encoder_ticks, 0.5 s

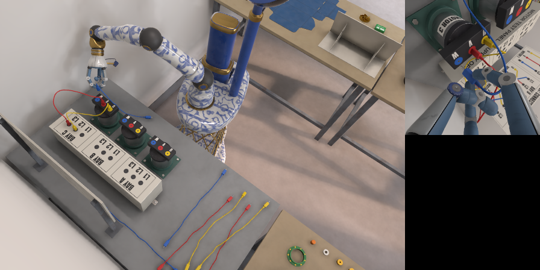R joints 63 40 -28 82 61 90 -128, 314 -450 221, 68 30 -67, 62 26 74, 19, tips 0 28 100, 12 2 142, -12 1 142. Torso joints 511. Base. Camera 1003 319 1488, -47 -13 -87, -42 91 8
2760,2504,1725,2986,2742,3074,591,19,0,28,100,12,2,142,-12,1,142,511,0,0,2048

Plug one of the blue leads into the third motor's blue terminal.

2757,2530,1753,2970,2778,3059,602,4,0,28,100,-2,1,136,3,0,135,511,0,0,2048
